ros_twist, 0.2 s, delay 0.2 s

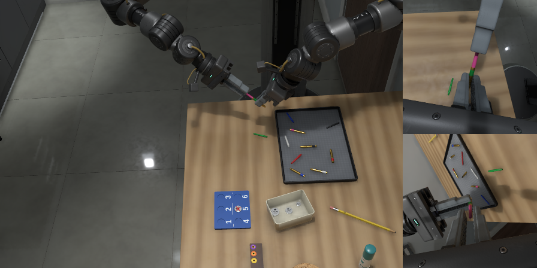R 535 -86 149, 14 81 -57, -19 -55 -82, 13. L 545 -33 121, -10 -56 -82, -98 17 0, 6. Camera 1509 87 1106, -62 -21 -75, -20 97 -10

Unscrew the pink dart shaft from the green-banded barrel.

right_twist: {linear: {x: 0.000, y: 0.001, z: -0.002}, angular: {x: 0.00, y: 0.00, z: 0.00}}
right_gripper: {position: 0.000}
left_twist: {linear: {x: 0.000, y: 0.000, z: 0.000}, angular: {x: 0.00, y: 0.00, z: 0.00}}
left_gripper: {position: 0.000}
